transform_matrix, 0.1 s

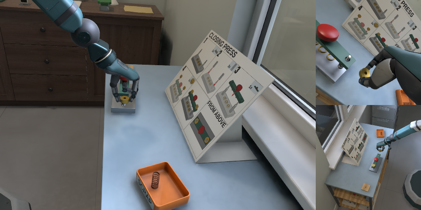R 605 -189 85, 0 0 -100, 94 -35 0, 13, tips 15 26 124, 15 65 125, 6 43 65. Camera 287 -837 502, 49 71 -51, 85 -51 10
matrix: 0.354 0.935 0.001 0.605 0.935 -0.354 0.001 -0.189 0.002 0.001 -1.000 0.085; gripper: 0.013; thumb: 0.015 0.026 0.124; index: 0.015 0.065 0.125; middle: 0.006 0.043 0.065

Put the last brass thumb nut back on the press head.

matrix: 0.322 0.947 0.001 0.612 0.947 -0.322 0.001 -0.174 0.001 0.001 -1.000 0.120; gripper: 0.000; thumb: 0.016 0.037 0.122; index: 0.016 0.054 0.122; middle: 0.006 0.043 0.064
